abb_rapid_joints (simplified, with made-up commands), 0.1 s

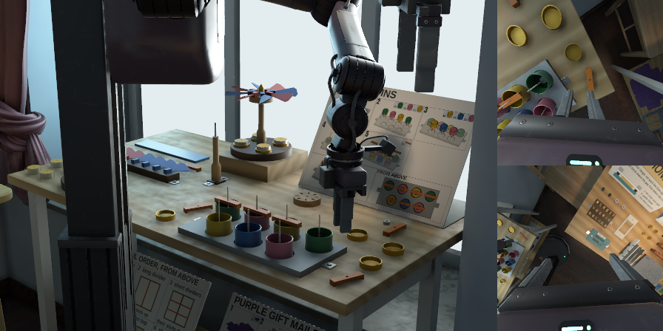R joints 0 137 -4 101 -74 45 106, 393 -474 494, 0 0 -100, 0 -100 0, 110. L joints 76 9 -110 93 -68 -14 8, 366 -17 112, 0 0 -100, 25 -97 0, 26. Torso joints 898. Base. Camera 215 -1367 665, -2 95 -31, 100 2 0
T_ROB_R: MoveAbsJ [0.0,137.3,-4.0,101.2,-74.2,45.3,106.2], v10, fine, tool0;
T_ROB_R: g_MoveTo 110.0;
T_ROB_L: MoveAbsJ [76.4,8.5,-110.3,92.7,-68.2,-14.4,8.3], v10, fine, tool0;
T_ROB_L: g_MoveTo 25.8;
Set_torso [898.1];
Set_base [0.0,0.0,0.0];

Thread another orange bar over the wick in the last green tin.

T_ROB_L: MoveAbsJ [72.0,4.5,-110.8,83.9,-66.1,-15.5,11.9], v400, fine, tool0;
